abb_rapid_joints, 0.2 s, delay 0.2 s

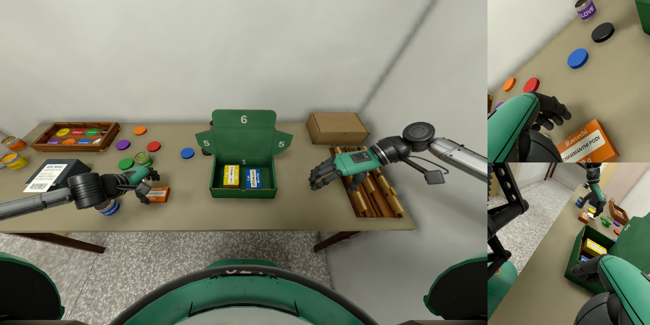R joints 13 75 -23 107 118 -72 -73, 342 -269 907, -14 15 -98, 5 99 14, 96, tips 15 -12 123, 21 106 124, 4 106 125, -12 107 122, -28 105 102. L joints 6 90 -41 129 23 -41 73, 374 321 837, 0 1 -100, -100 -1 0, 76, tips 15 -2 125, 21 -92 126, 4 -92 125, -13 -93 122, -28 -94 108. Torso joints 299. Base. Head 0 49. Camera 108 0 1346, 60 0 -80, 0 -100 0
T_ROB_R: MoveAbsJ [13.0,75.4,-23.4,107.3,118.2,-72.3,-73.1], vmax, fine, tool0;
T_ROB_R: g_MoveTo 96.0;
T_ROB_R: Set_thumb [14.8,-12.1,123.0];
T_ROB_R: Set_index [20.9,105.5,124.3];
T_ROB_R: Set_middle [4.0,106.5,125.3];
T_ROB_R: Set_ring [-12.4,106.9,121.7];
T_ROB_R: Set_little [-27.9,104.6,102.1];
T_ROB_L: MoveAbsJ [6.4,90.3,-40.6,128.5,22.5,-41.3,72.6], vmax, fine, tool0;
T_ROB_L: g_MoveTo 75.6;
T_ROB_L: Set_thumb [14.7,-1.6,124.5];
T_ROB_L: Set_index [20.8,-92.1,125.6];
T_ROB_L: Set_middle [4.3,-92.3,125.4];
T_ROB_L: Set_ring [-12.6,-92.7,121.7];
T_ROB_L: Set_little [-28.1,-93.9,107.5];
Set_torso [298.9];
Set_base [0.0,0.0,0.0];
Set_head [0.0,48.9];

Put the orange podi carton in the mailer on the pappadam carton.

T_ROB_R: Set_thumb [14.9,-11.7,122.8];
T_ROB_R: Set_index [20.8,105.4,124.6];
T_ROB_R: Set_middle [4.4,105.8,125.5];
T_ROB_R: Set_ring [-12.2,107.0,121.5];
T_ROB_R: Set_little [-27.8,104.7,102.2];
T_ROB_L: MoveAbsJ [4.7,84.5,-42.2,124.2,17.0,-40.7,72.5], vmax, fine, tool0;
T_ROB_L: g_MoveTo 76.0;
T_ROB_L: Set_thumb [14.8,-1.2,124.5];
T_ROB_L: Set_index [20.8,-92.4,125.5];
T_ROB_L: Set_middle [4.3,-92.5,125.4];
T_ROB_L: Set_ring [-12.6,-93.0,121.7];
T_ROB_L: Set_little [-28.0,-94.1,107.5];
Set_base [0.0,-0.2,0.0];
Set_head [-0.2,48.9];
